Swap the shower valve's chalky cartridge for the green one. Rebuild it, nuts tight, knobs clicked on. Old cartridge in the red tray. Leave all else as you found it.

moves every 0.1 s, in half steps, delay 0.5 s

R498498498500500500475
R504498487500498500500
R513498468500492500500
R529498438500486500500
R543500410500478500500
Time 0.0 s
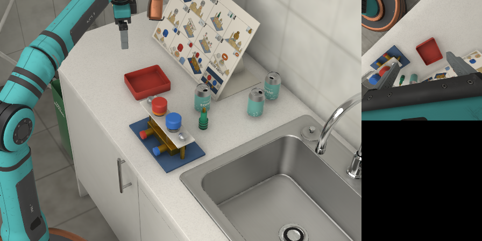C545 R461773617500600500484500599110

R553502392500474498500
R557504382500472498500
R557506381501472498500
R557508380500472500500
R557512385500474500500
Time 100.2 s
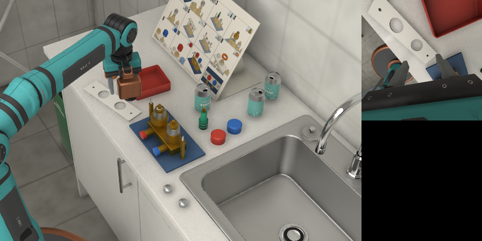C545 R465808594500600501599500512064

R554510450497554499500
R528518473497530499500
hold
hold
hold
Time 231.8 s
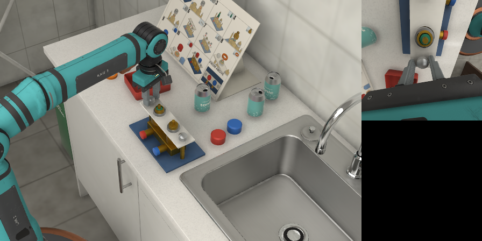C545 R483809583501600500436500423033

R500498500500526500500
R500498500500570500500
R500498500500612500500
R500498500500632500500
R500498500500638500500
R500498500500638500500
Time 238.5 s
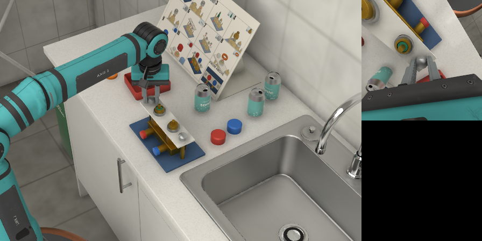C545 R483809583500600500402500518025

R501498498500638500500
R501498498499638497500
R500498498498638498500
R502498498500640498500
R501498498500640500500
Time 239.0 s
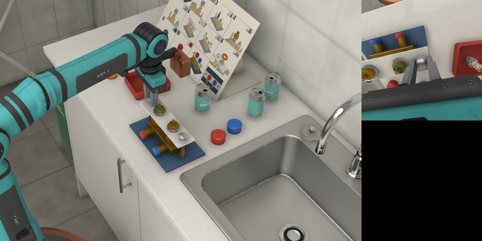C545 R483809583499600500466500594025

R501498497500638500500
R500498497500638500500
R501498498500638500500
R501498498500638500500
R500498498500638500500
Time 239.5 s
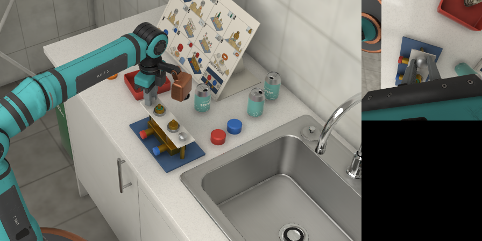C545 R483809583500600500565500576025

R500498498500630500500
R500498498500592500500
R501498497500546500510
R501498497500514500508
hold
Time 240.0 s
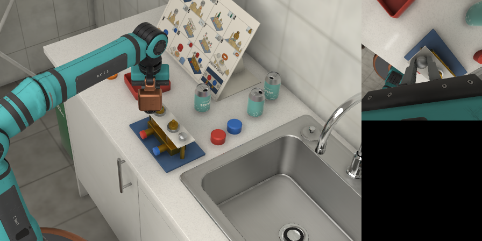C545 R483809583500600500598500482025

hold
hold
hold
R497496499500454500500
R497496499500406500500
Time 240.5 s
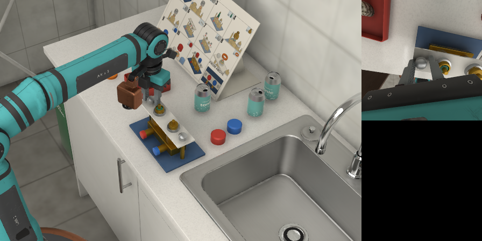C545 R483809583500600500583500444033

R499498498500370500500
R499498498500364500500
R498498498500364500500
R498498498500362500500
R497498497501362498500
R499498497501364498500
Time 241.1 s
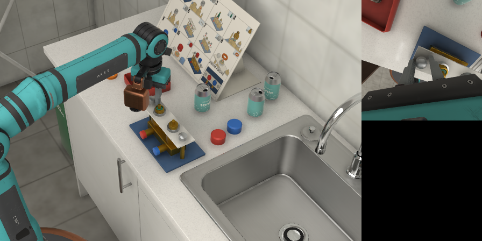C545 R483809583500600500599500485033

R497496497501364498500
R499498498500364500500
R497498499500364500500
R498498499500364500500
R498496498500364500500
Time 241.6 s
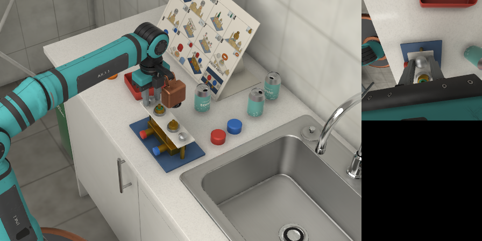C545 R483809583500600500562500578033

R498496498500364498500
R499498497503364499500
R498498499502364501500
R499498499500364500500
R499498498500364500500
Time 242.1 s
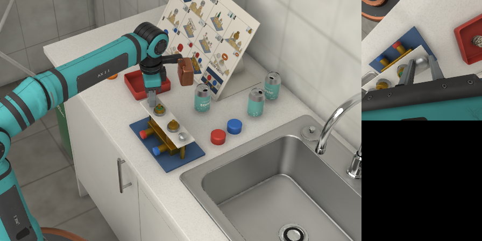C545 R483809583500600499464500593033

R499498496500364500500
R497498496500364500500
R498498498500364500500
R498498499500362500500
R498498499499362502500
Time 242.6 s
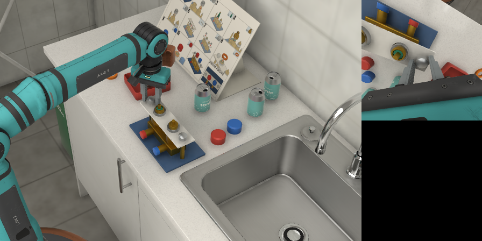C545 R483809583501600500401501515033

R498498499499364502500
R499498498498364501500
R499496498500364500500
R499496498500364500500
R498498498500372500500
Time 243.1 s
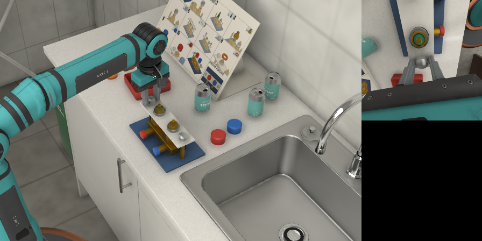C545 R483809583501600500438501422033

R498498498500410500500
hold
hold
R498498499498500499467
hold
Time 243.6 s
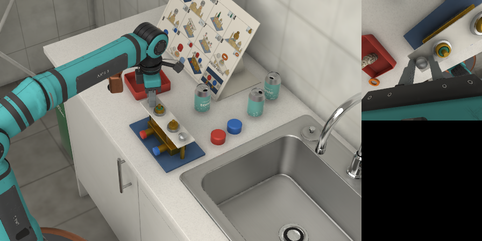C545 R483809583500600500536500407033

hold
R499498497500500500500
R499498497500508500500
R499498497500546500500
R499498497500592500500
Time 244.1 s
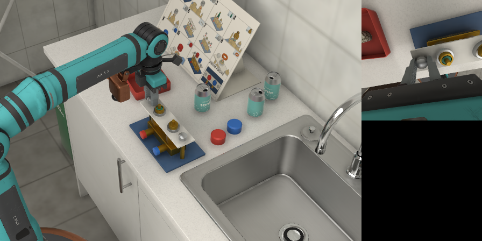C545 R483809583500600500553500415025

R499498497500626500500
R499498497500636500500
R498498498500638500500
R500498498500638500500
R499498498500638500500
R499498498500636500500
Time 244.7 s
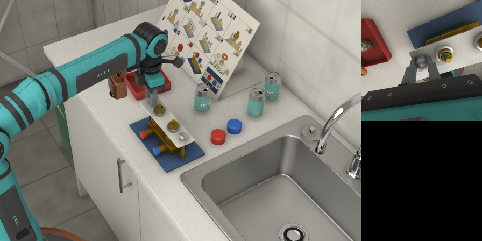C545 R483809583500600500523500403024

R499498498500636500500
R500498500501636498500
R500498500501636498500
R500498500500636500500
R500498500500636500500
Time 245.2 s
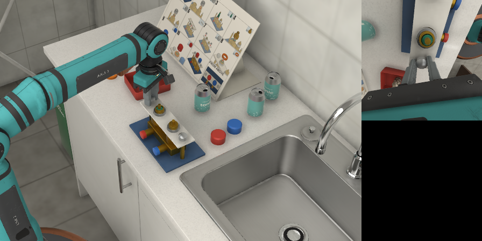C545 R483809583500600500427500432024

R500498500500636498500
R502498499499638498500
R502498499499638498500
R501498499499638499500
R501498498501636498500
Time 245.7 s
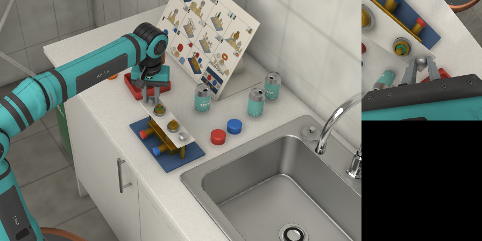C545 R483809583500600500404500529024

R503498499501636498500
R502498498500636498500
R502498498500636500500
R501498498500636500500
R501498497500636500500
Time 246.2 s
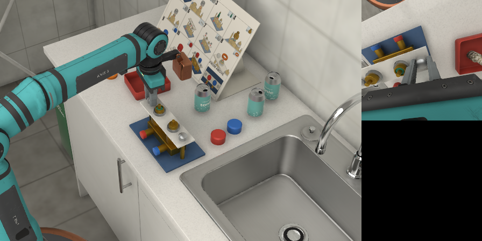C545 R483809583499600500477500597024

R500498497499638498500
R500498497498638499500
R501498498500632500500
R500498498500594500500
hold
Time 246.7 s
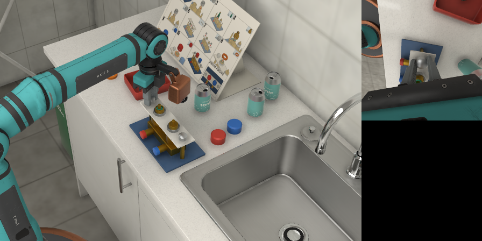C545 R483809583500600501572500569024

R500498500500514500500
hold
hold
R500498500500546500500
R500498500500586500500
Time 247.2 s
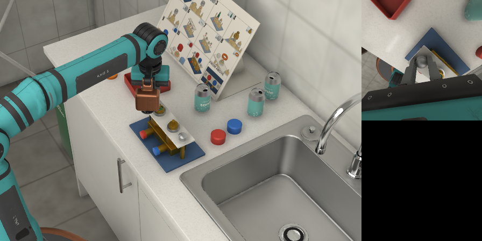C545 R483810582500600500599500486025

R502498498500584498500
R501498497502546499500
hold
hold
hold
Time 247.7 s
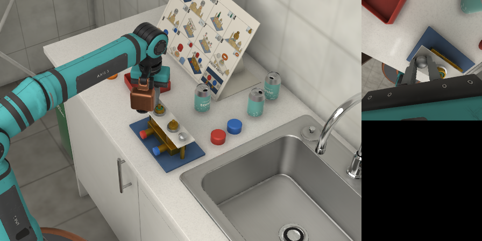C545 R483810583500600500596500471025

R501498497500502500510
hold
hold
hold
R497486499
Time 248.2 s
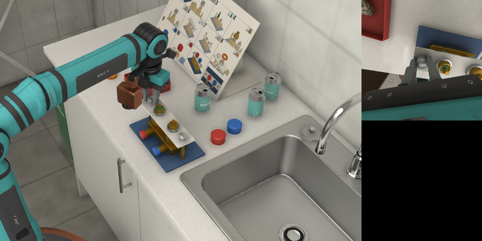C545 R483810583500600500584500445025

R497468499
R487456516500494500523
R468458546500486500500
R446476579500476500500
R432498602500470500500
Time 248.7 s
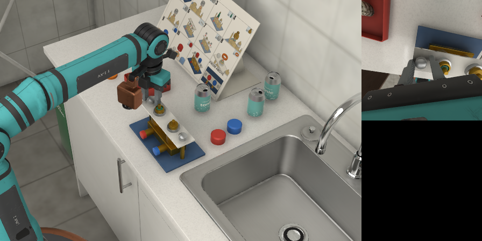C545 R483809583500600500583500444035

R426514612502468499500
R425526617502466499500
R426532617502466499500
R425538615501466502500
R426544613501466502500
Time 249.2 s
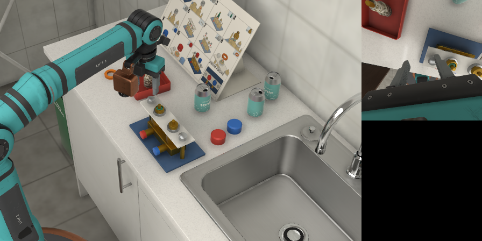C545 R476803594500600500589500454058

R425548612501466502500
R429552606502468500500
R433558598502470500500
R447558579502474500500
R462554555502478502500
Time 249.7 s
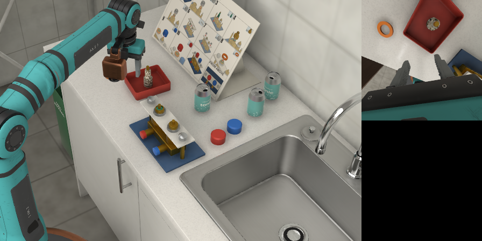C545 R460810620500600499598500478058

R479540529502486502500
R490522510
hold
hold
hold
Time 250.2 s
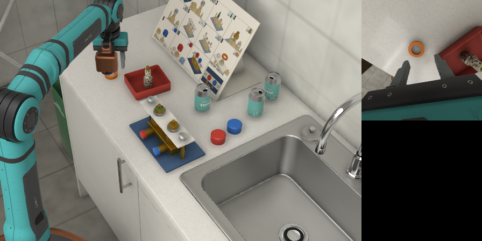C545 R447823640501600500600499500058

R498508498
R498518498500498500500
R498528498
R498528498
R498524498
R498516498
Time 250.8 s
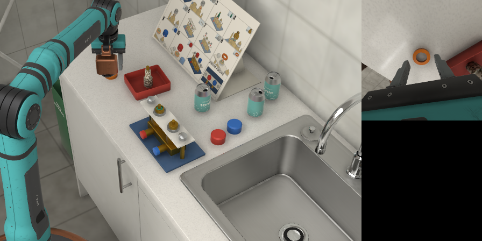C545 R446826641500600500600500503058

R498508498
hold
hold
R500498498500500500475
hold
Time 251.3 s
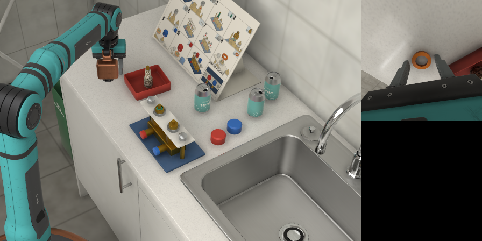C545 R446832641500600500600500504058

hold
hold
hold
hold
hold
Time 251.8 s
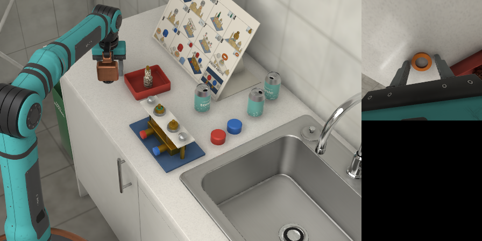C545 R446833641500600500600500504045

hold
R498496496
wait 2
R498484498
R500468494
R511438478
R524416457
R543406428
R556410406
R564422392
R568430387
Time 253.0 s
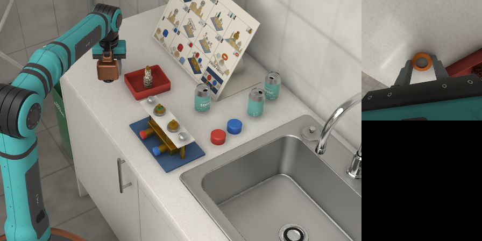C545 R446830641500600500600500504045

R571438383
R573444381
R575448379
R575454377
R577460375
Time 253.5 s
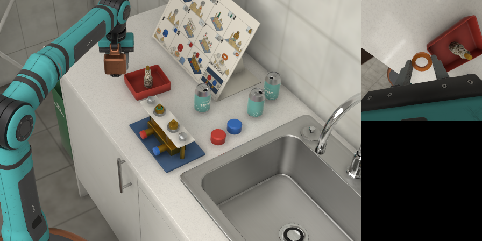C545 R457811624499600501600501504045

R575466375
R575474377
R571486387
R556502408
R537516437
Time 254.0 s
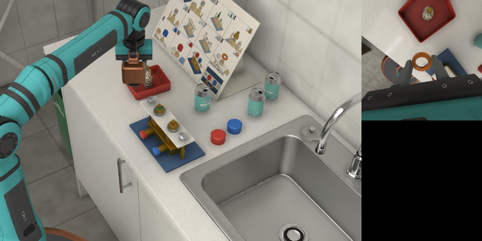C545 R473800598499600501600501504045

R517516467
R507510486
hold
hold
hold
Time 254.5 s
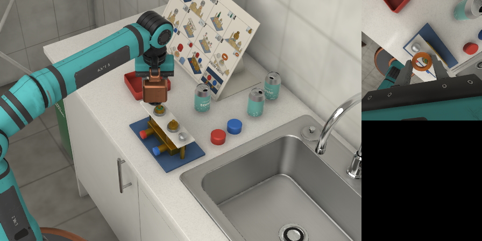C545 R488797574499600501600501504045

R498510500
R498524500
R498536500
R498540500
R498534500
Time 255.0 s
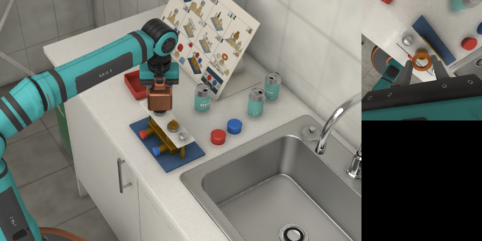C545 R490799572500600500600500504045

R500526498
R498512498
hold
hold
hold
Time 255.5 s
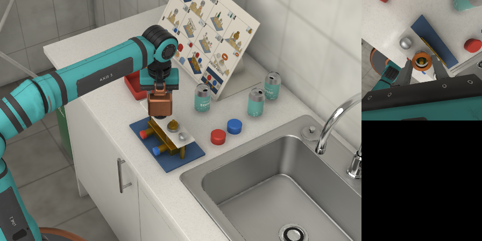C545 R490806572500600500600500504045

R500500498500500500513
hold
hold
R498498500
R496492500
R498472500
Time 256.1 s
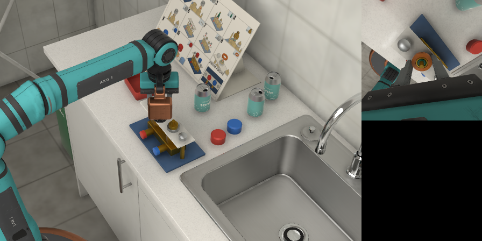C545 R490808572500600500600500504045

R504448498500500498504
R532434501
R566440503
R606472506
R630506509
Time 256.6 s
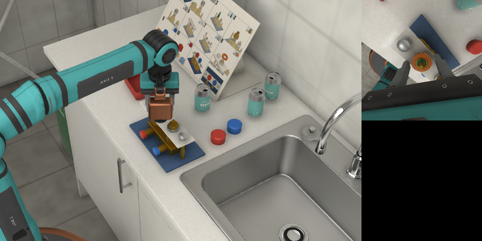C545 R490807572500600500600500504058

R640536509
R642552509500502500500
R638562507
R634568507
R626572506
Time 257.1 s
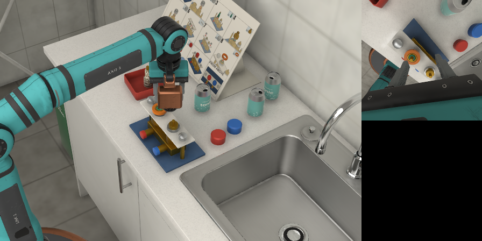C545 R502797573500600500600500504062

R614572506
R590564505
R562554504
R530532501
hold
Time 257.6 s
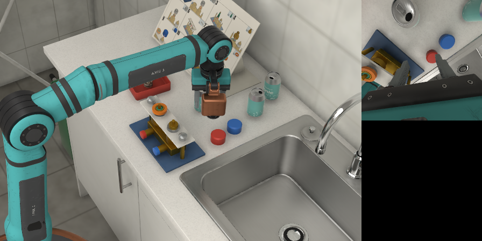C545 R533810575499600500600501503062

hold
hold
hold
R500506498
R498516498
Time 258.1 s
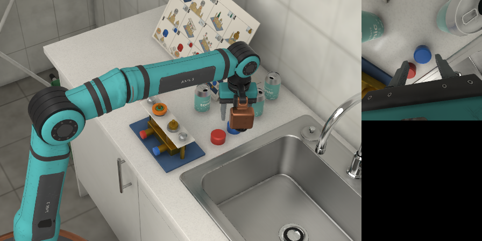C545 R549822576500600500600500503062

R498530498
R498538498
R498538498
R498532498
R498522498
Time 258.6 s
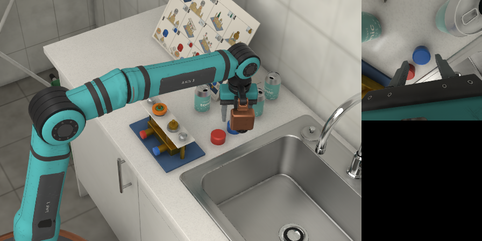C545 R549823576500600500600500503062

R498514498
hold
hold
hold
R500498498500500500473
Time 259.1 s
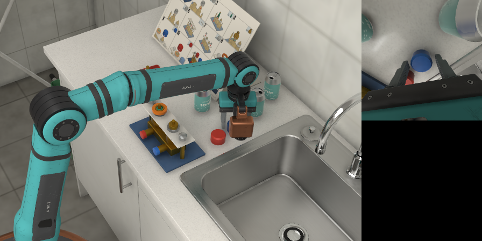C545 R549831576500600500600500503062

hold
hold
R498496498
hold
hold
hold
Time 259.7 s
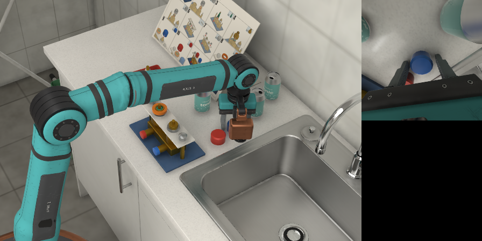C545 R549832576500600500600500503047

R498484498
R496466498
R490436494500496500500
R478412489500490500500
R459396481500470500500
R439392473502448500500
R421398462502432500500
R408410456500426500500
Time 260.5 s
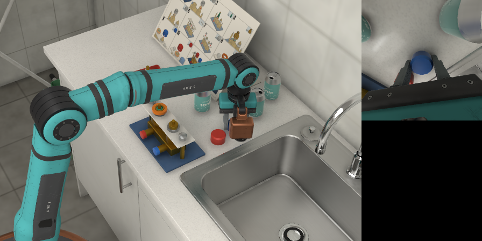C545 R549829576500600500600500503047

R400422452500426500500
R393432451500426500500
R389444449500426500500
R384454448500428500500
R388470450500440500500
